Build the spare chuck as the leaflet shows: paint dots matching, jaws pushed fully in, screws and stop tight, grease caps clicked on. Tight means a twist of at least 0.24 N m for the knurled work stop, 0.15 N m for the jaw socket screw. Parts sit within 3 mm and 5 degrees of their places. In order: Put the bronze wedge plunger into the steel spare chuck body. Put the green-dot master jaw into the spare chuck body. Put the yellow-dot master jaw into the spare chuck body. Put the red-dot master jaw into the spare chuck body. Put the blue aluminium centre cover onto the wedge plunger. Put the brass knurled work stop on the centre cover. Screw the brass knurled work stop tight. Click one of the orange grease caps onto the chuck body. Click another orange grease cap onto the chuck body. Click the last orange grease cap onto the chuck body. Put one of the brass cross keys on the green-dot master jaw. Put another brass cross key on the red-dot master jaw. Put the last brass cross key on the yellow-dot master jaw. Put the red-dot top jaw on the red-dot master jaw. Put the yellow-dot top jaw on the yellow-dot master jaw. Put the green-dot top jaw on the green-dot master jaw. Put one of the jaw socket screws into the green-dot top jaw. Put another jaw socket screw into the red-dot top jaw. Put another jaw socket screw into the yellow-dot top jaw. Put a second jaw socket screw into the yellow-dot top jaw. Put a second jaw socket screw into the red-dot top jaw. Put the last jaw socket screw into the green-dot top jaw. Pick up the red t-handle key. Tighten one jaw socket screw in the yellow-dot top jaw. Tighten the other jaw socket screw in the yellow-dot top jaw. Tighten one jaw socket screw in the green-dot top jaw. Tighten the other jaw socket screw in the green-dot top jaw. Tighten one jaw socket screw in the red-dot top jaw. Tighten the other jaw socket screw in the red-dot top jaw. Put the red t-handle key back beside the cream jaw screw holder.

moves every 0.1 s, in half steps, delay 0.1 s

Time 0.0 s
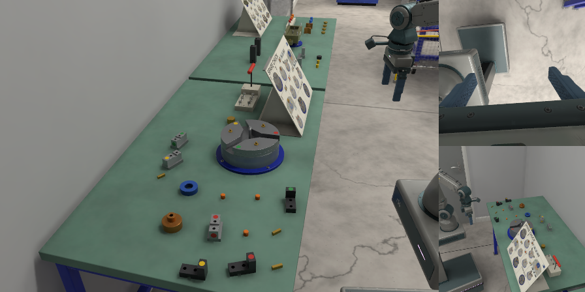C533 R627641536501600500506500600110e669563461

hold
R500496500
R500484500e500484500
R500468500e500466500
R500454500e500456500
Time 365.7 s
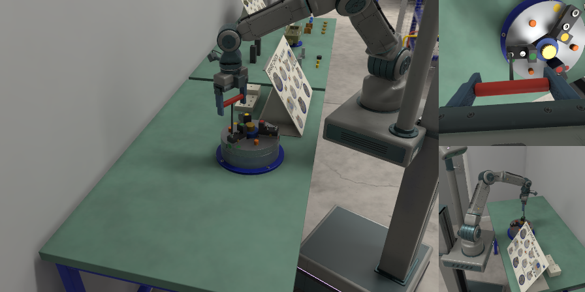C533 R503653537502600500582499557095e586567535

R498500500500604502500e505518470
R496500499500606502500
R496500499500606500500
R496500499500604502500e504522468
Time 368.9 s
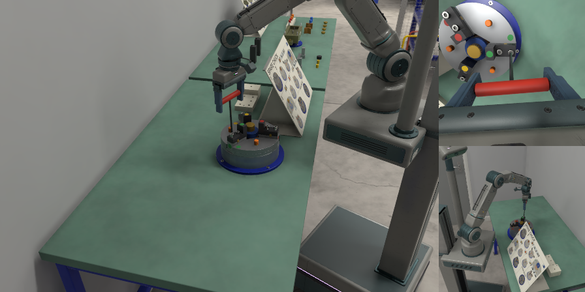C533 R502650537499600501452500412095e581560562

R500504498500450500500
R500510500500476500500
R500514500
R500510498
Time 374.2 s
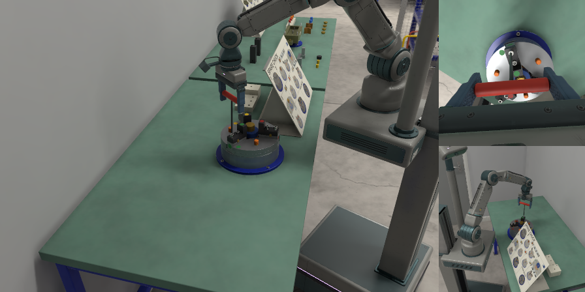C533 R503651538502600501439500579095e584561548

R496498501500390500500
R498498501500390500500e497496522
R498500500500390500500
R499500498500390500500
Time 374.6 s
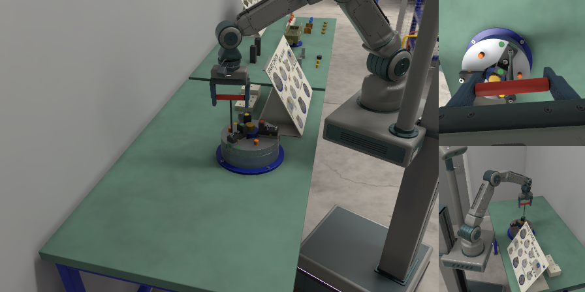C533 R502651538500600502400500497095e582560554

R496500499500390502500
R499500498498390501500
R501498496500388500500e495498521
R499498496500394500500
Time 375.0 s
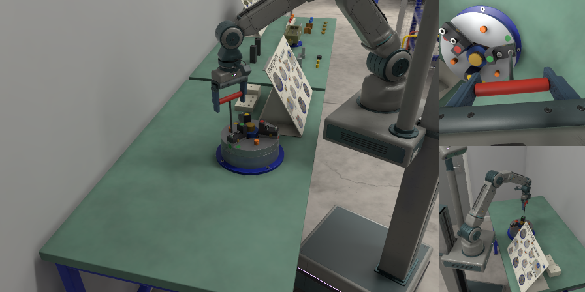C533 R502651537499600501428500431095e581560559

R499502498500420500500
R500506500500452500500
R502510500500478500500
R502512500500492500500
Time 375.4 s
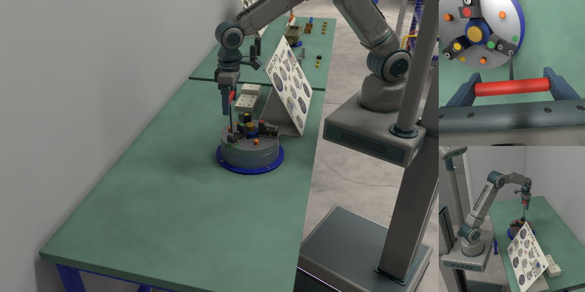C533 R501651537498600500482500402095e580560563

R500510500
hold
hold
hold
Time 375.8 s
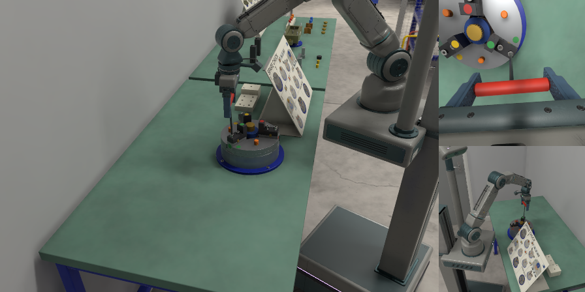C533 R501653537499600500483500401095e579560563

R500500500500516500500
R500500500500536500500
R501502502500564500500
R501502502500590500500e509500473
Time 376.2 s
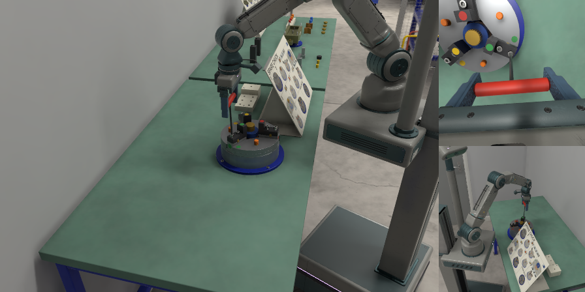C533 R501653537499600501457500410095e580560561

R501502502500602500500
R502500500500604500500
R504500501500606500500
R504500501500606500500e505504470
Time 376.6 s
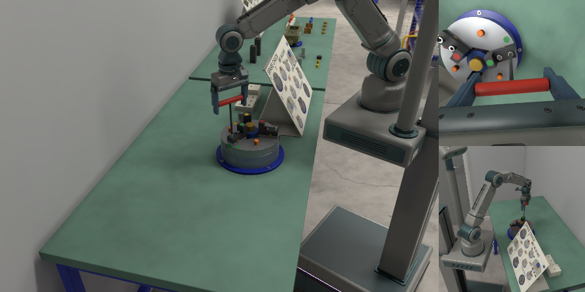C533 R502653538499600502410500457095e581561557

R502500500500604500500
R502500499500604500500
R502500499498604500500
R504500501498604500500e505508472
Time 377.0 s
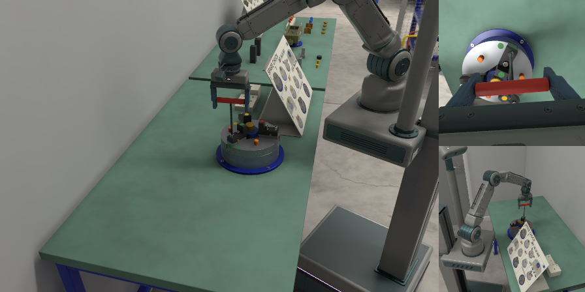C533 R502653538501600502410500543095e583562550

R504500499498606500500
R505500497500606500500
R503500497500604500500
R503500497498604500500
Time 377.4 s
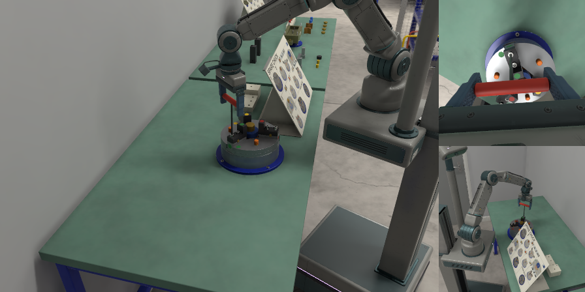C533 R503653538501600501468499595095e584563544

R503500497498604500500e505510472
R501500496498604500500
R501500496498606500500
R501500496498606500500e505512470
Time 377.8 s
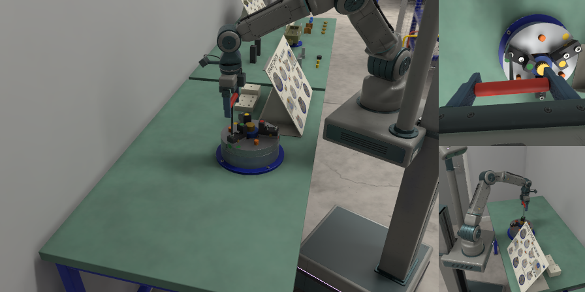C533 R503654537502600500545499589095e585566538

R499500496500604502500
R499500496500604502500
R499500498500604502500
R497500497498604501500e505518470
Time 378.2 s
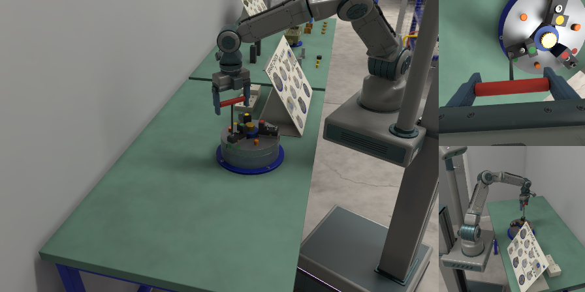C533 R503654537501600499595499530095e586569532

R496500499498604501500
R496500499500604502500
R496500499500606502500
R496498501500596500500e503524470
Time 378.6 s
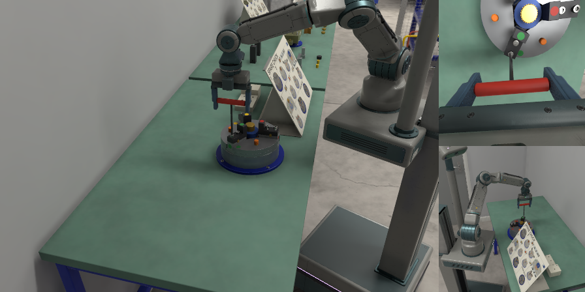C533 R503654536500600498588499453095e587573526

R498490501502544500500
R500480500501486502500
R502482500500436502500
R504494501500404500500
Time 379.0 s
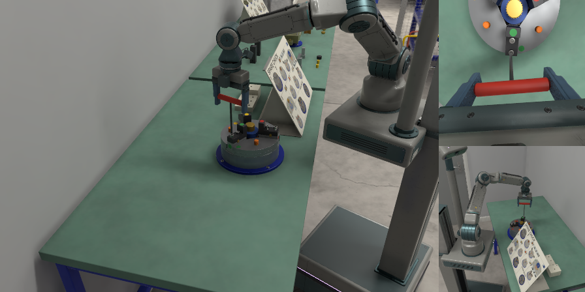C533 R503651536499600499589500454095e588572526

R502500500500392500500
R504500501500390500500e497482528
R505498503500390500500
R503498503500390500500
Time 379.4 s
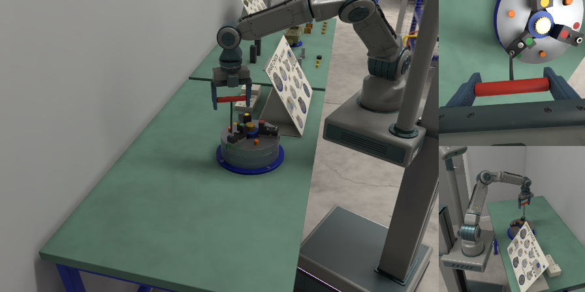C533 R503651536500600498597500524095e587569531

R501498502500390500500
R503500505500390500500e493488527
R501500504500390500500
R501500504500390500500
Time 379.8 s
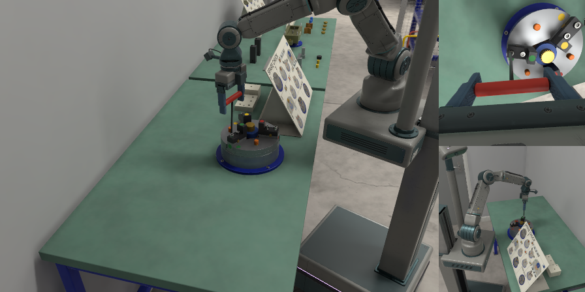C533 R504651537502600499547500588095e586565538

R499498504500390500500
R499498504500390500500e494492523
R500498502500390500500
R498500501500390500500
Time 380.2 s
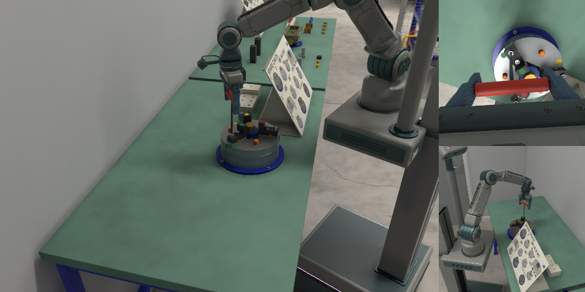C533 R503651538502600501456500590095e585562545

R497500503500390500500
R497500503500390500500
R498498501500390500500e497494522
R496498499500390500500
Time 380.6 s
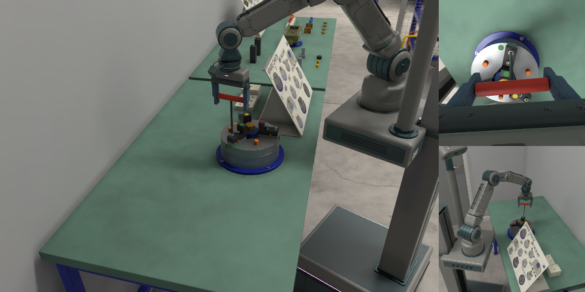C533 R502651538501600502407500538095e583561550

R496500499500390500500
R496500499500390502500
R499500498500390502500e496496524
R501498496500390500500
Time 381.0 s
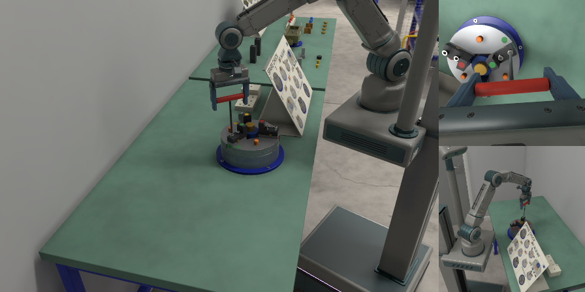C533 R502651538499600502415500448095e582560557

R499498496500388500500
R499500498500394500500
R500502500500420500500e496500516
R500504498500450500500
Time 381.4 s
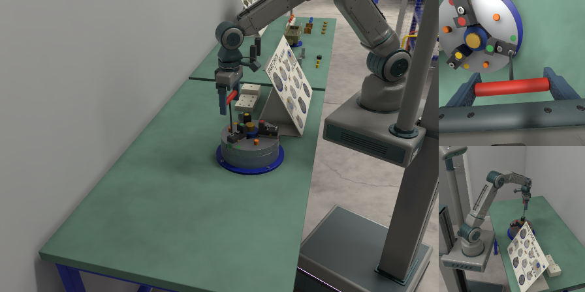C533 R501651537498600501468500405095e581560561

R500510498500478500500
R502514500500494500500
R502510500
R500504502500500500500
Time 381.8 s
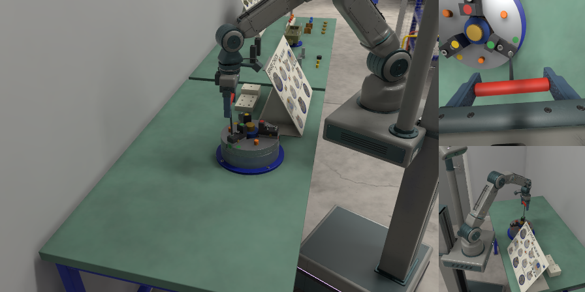C533 R502653537498600500483500401095e580560562

hold
hold
R500500500500516500500
R500502500500536500500
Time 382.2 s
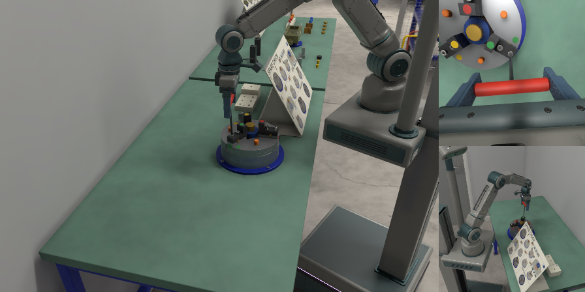C533 R501653537499600500479500402095e580561562

R501502502502564500500
R501502502500590500500
R501502502500602500500e505502470
R501502502500602500500
